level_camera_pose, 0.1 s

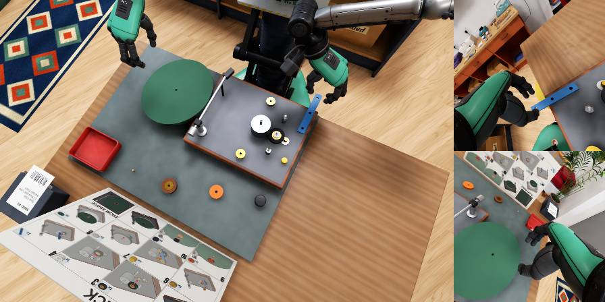R -239 538 435, 0 100 1, -47 1 -88, 48, tips 15 15 125, 24 79 126, 7 79 125, -10 40 66, -21 39 59. L 209 633 355, -2 100 -1, -88 -2 47, 32, tips 15 -23 124, 24 -70 126, 6 -70 126, -10 -40 66, -21 -39 60. Base. Camera 1588, -6 95 30, 100 6 0
R440634359500600501453501412048t500500500i500500500m500500500r500500500l500500500 L552658339498600499412498547032t500500500i500500500m500500500r500500500l500500500 B500500500

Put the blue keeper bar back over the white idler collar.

R440634359500600501453501412049m500501500r500500499 L552661339499600499412499547030i500501500r499500500l500500499
